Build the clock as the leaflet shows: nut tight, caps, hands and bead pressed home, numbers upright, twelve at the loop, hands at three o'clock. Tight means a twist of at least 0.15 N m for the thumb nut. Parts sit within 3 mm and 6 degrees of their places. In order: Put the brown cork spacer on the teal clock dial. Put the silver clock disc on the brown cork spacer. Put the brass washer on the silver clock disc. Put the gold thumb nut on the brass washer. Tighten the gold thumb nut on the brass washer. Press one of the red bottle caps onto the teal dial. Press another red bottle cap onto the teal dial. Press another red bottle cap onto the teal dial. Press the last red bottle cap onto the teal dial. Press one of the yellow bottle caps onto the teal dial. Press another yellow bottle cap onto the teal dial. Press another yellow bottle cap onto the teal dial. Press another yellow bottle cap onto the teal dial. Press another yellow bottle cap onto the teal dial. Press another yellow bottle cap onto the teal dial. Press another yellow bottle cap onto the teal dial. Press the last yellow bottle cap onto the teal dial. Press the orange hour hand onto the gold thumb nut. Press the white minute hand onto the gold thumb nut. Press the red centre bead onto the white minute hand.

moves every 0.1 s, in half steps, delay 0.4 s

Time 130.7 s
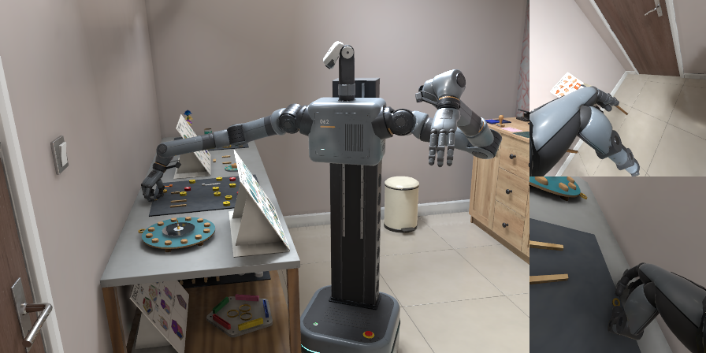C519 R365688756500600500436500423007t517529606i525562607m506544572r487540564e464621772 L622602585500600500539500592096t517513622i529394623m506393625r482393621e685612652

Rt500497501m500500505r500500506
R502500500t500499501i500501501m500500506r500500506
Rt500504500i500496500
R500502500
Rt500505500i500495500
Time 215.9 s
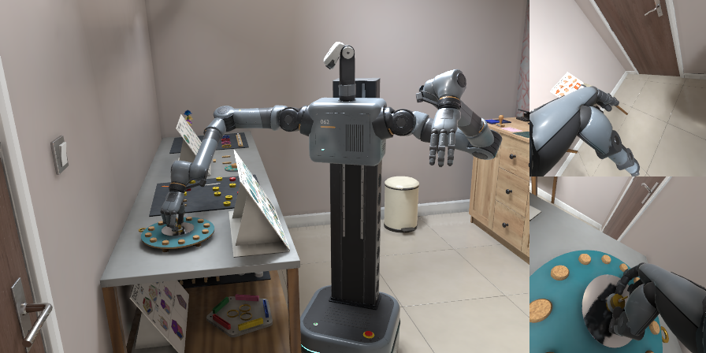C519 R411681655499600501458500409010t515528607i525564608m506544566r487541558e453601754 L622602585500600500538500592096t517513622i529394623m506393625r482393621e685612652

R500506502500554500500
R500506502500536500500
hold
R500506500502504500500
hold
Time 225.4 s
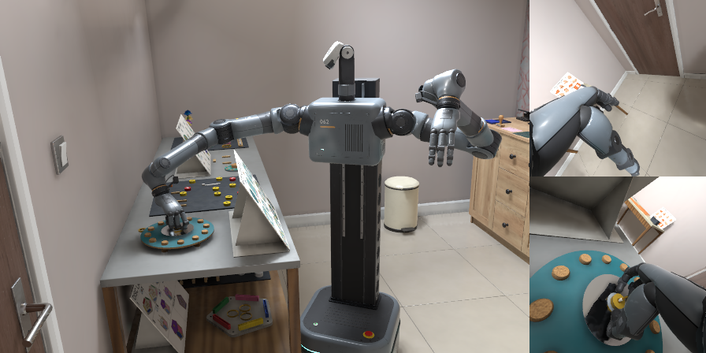C519 R411681654500600500565500424018t517523607i526570609m506543575r487540567e450606730 L622602585500600500538500592096t517513622i529394623m506393625r482393621e685612652

R500500498500506500500t501505500i500495500
R500498496500512500500
R500498498500514500500
R500500500500514500500t500499500i500495500
R500502500498514500500t500501499i500497498e499486512
R498506500500514500500t501509497i499491495m500500497r500500497
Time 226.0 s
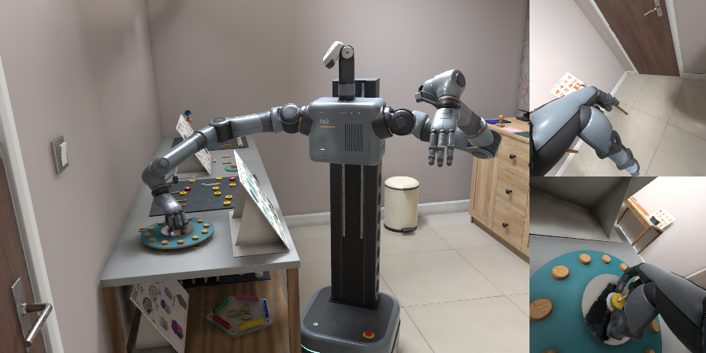C519 R411681654500600500564500423017t517523607i526569609m506543575r487540567e450605730 L622602585500600500539500592096t517513622i529394623m506393625r482393621e685612652

R498508500500514500500t502516494i499486492
R498510500500518500500t502517494i499485492m500500497r500500497
R498510500500536500500t503518493i499484492m500500497r500500497
R496508500500554500500i499483492m500500497r500500497
R496510502500564502500m500500497r500500497
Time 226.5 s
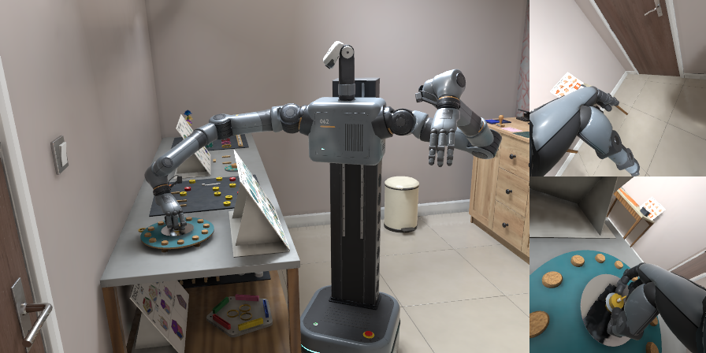C519 R411681653500600500552500415011t517527607i526564608m506544573r487540565e450602734 L622602585500600500538500592096t517513622i529394623m506393625r482393621e685612652

R496510502500566502500m500500497r500500497
R496510502500560500500
R494510502500554500500m500500497r500501497
R494510502500550500500
R496510500500548500500
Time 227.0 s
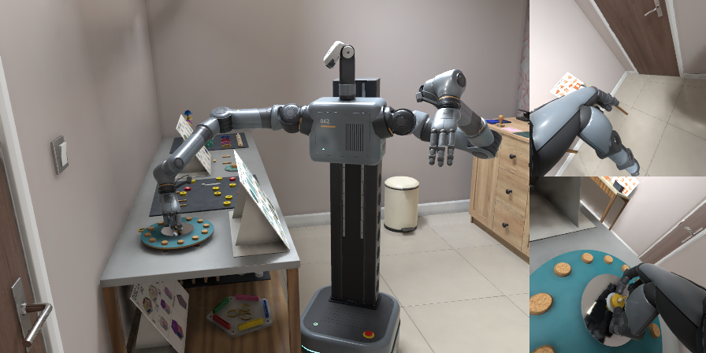C519 R411681654499600500513500401010t515528607i526564608m506544569r487540561e451594743 L623602586500600500539501592096t517513622i529394623m506393625r482393621e685612652

R498510500500546498500m500501498r500501499
R498510500500542498500
R498510500500532500500
R498510500500526500500t509517492m500501499r500501499
R498510500500524500500
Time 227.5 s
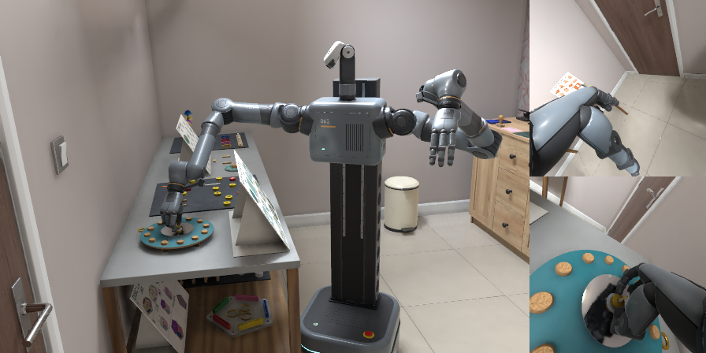C519 R410681654499600501470500404009t514528607i526564608m506544566r487541557e452589747 L623602585500600500538501592096t517513622i529394623m506393625r482393621e685612652

R496510502500524500500
R496510502500524500500
R496508502502524500500
R498508500502524500500
R498502500500498500500
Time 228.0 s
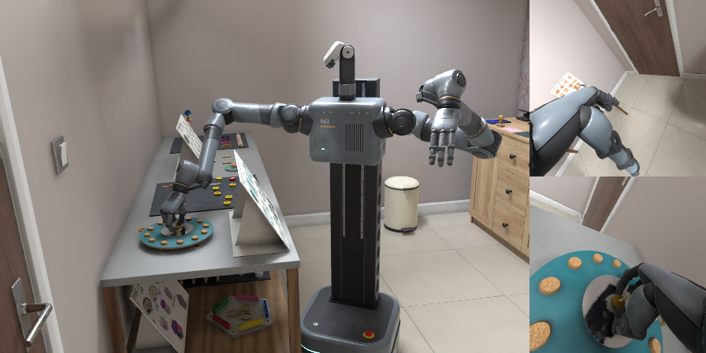C519 R411681654500600500443500418010t512528607i525564608m506545563r486543556e452590749 L622602585500600500539501592096t517513622i529394623m506393625r482393621e685612652

hold
Rt510517492
hold
hold
Rt508514494i499486493
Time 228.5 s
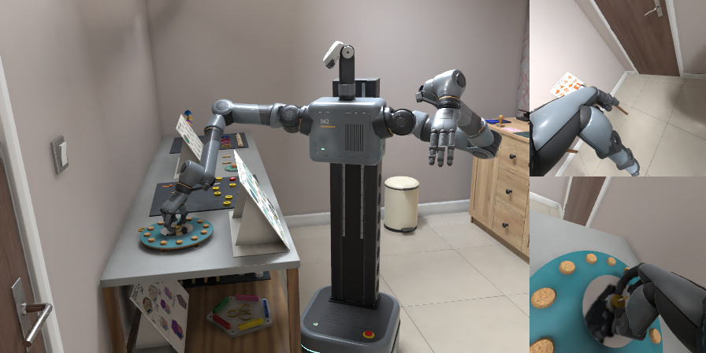C519 R411681654500600500435500424010t513528607i526564609m506545563r486543556e452591749 L622602585500600500538500592096t517513622i529394623m506393625r482393621e685612652

Rt503506498i500494498
Rt500499500i500501500
hold
Rt500498500i500502500
Rt500497500i500502500
Rt501494500i501506500m500500501r500500501
Rt502493501m500499505r500499505
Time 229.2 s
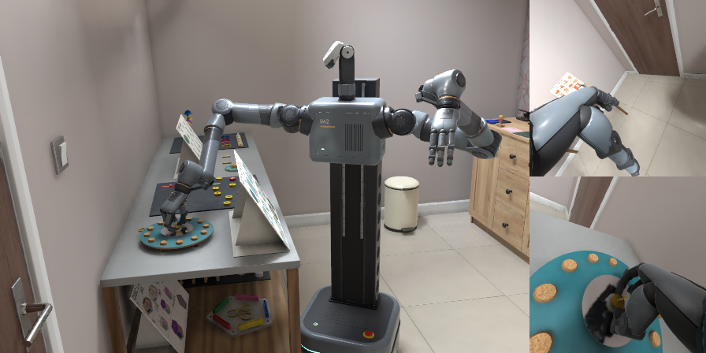C519 R410681655500600500437499423011t514528607i526565609m506545563r486543556e452590749 L622602585500600500539500592096t517513622i529394623m506393625r482393621e685612652

Rt503497500m500498507r500497506
Ri500501500m500498507r500498507
R500498500t502501500m500500506r500499505
R500488500m500500505r500500504
R500476500r500500503
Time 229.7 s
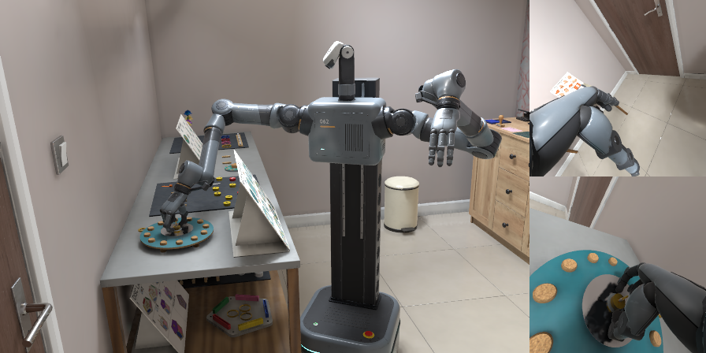C519 R410681654500600500436500423021t515520608i526571609m506544568r487542560e452591749 L622602585500600500538500592096t517513622i529394623m506393625r482393621e685612652

R500480500
hold
hold
hold
hold
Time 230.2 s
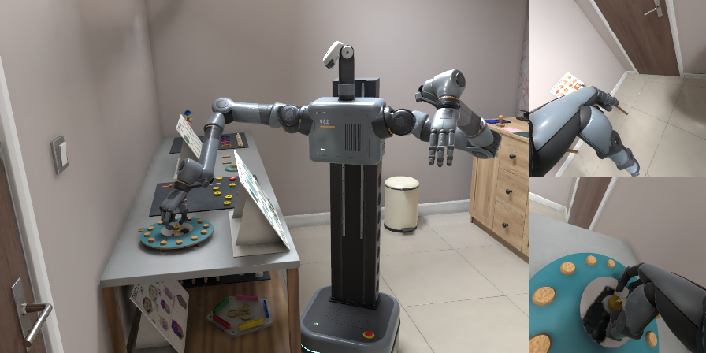C519 R410678654499600500436500423019t517521608i526571609m506543575r487540566e452589750 L622602585500600500538500592096t517513622i529394623m506393625r482393621e685612652

R500498500
R500490500e500492500 L500492500e500492500
R500478500e500478500 L500478500e500478500
R500464500e500464500 L500464500e500464500
R500452500e500454500 L500452502e500456498
R500446500e502450502 L500446502e500450496
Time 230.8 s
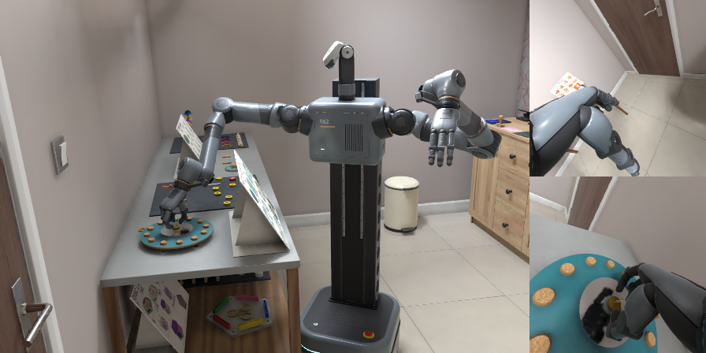C519 R410678654500600500436500423019t517521608i526571609m506543575r487540567e452589750 L622602585500600500539500592096t517513622i529394623m506393625r482393621e685612652

R500454500e500458502 L500454500e500456498
R500460500e500460500 L500460500e500460500
R500460500e500458500 L500460500e500460500
R500462500e500460500 L500462500e500462500
R502462500e500462500 L500462500e500462500
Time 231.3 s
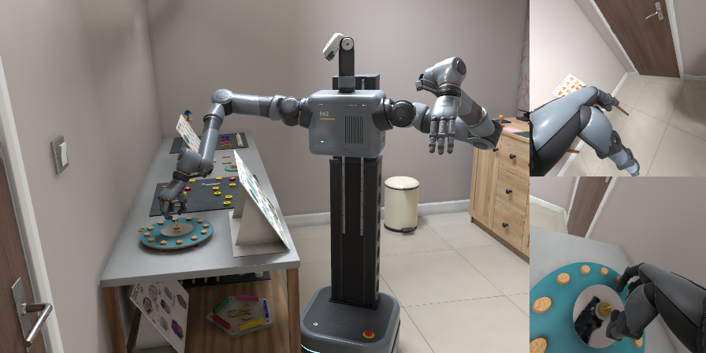C519 R410668654499600500436500423019t517521608i526571609m506543575r487540567e453579750 L622591585500600500538500592096t517513622i529394623m506393625r482393621e685602652

R500462500e500462500 L500462500e500462500
R500468500e500466500 L500468500e500466502
R500482500e498476498 L500480500e500478506
R500494500 L500494500
hold
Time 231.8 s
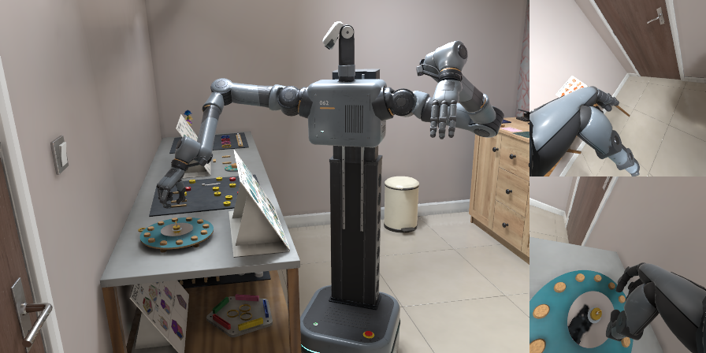C519 R410656654500600500436500423019t517521608i526571609m506543575r487540567e453566750 L622580585500600500538500592096t517513622i529394623m506393625r482393621e685590652

hold
hold
hold
hold
Re500512504
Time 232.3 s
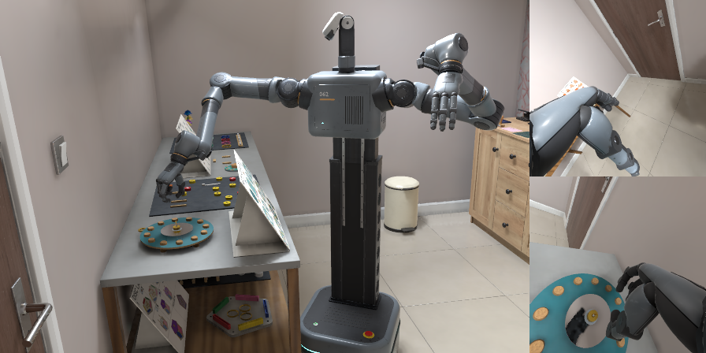C519 R410653654500600500436500423019t517521608i526571609m506543575r487540567e452563749 L622577585500600500539500592096t517513622i529394623m506393625r482393621e685587652

Re500522510
Re500524510
Re500524510
Re503524514
R500500502e503530514
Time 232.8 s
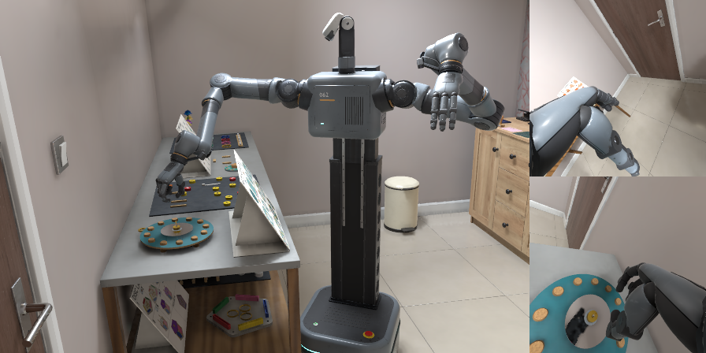C519 R410652654500600500436500423019t517521608i526571609m506543575r487540567e452564750 L622576585500600500539500592096t517513622i529394623m506393625r482393621e685587652

Re503536514
R500498500e503542512
Re507550516
Re509556514
R500500500e509542512
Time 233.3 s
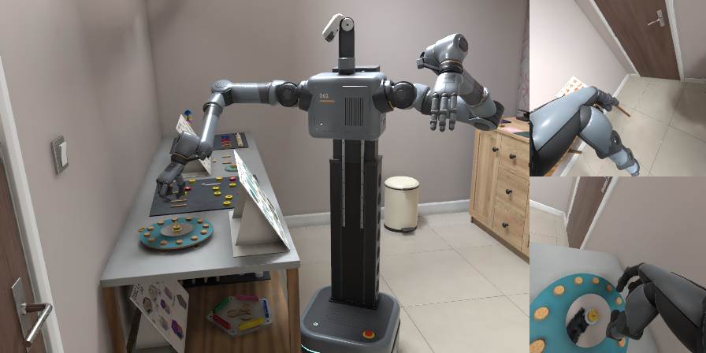C519 R410652654499600500436499423019t517521608i526571609m506543575r487540567e453573754 L622576585500600500538500592096t517513622i529394623m506393625r482393621e685587652

Re504522504
hold
hold
R499496512t500496500i500504500
R497496528500502500500
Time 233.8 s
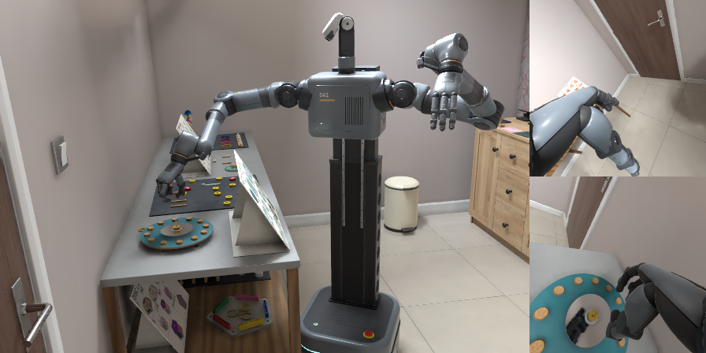C519 R410652654499600500436499423019t517521608i526571609m506543575r487540567e454583757 L622576585500600500539500592096t517513622i529394623m506393625r482393621e685587652

R494500556500506498500t500497500
R494506580500508498500i500501500
R494514596500512500500e527472565
R495518604500516500500e535506573
R489522617500524500500e546524580
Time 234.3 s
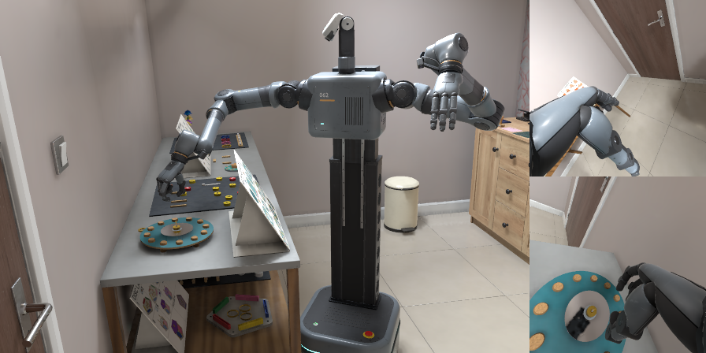C519 R410652660500600500435500424025t517518608i527575609m506543575r487540567e455579761 L622576585500600500538500592096t517513622i529394623m506393625r482393621e685587652

R487522621500530500500
R490524625502536498500
R491524623502540498500
R491526621500544500500
R489528619500550500500e570558551
